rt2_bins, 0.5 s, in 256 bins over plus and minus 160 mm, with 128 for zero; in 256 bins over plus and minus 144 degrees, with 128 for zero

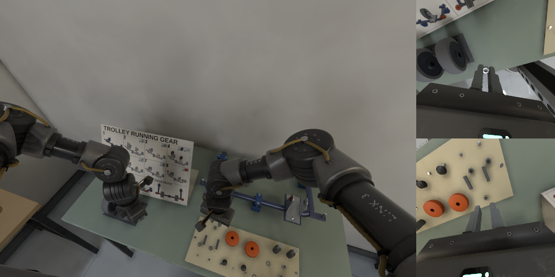R 398 23 69, 0 0 -100, 34 94 0, 21. L 359 303 115, 0 0 -100, -64 -77 0, 12. Base. Camera 129 14 815, 68 10 -73, 15 -99 0

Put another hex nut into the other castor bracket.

0 127 131 121 128 128 130 207 128 128 128 128 128 128 255 128 128 128
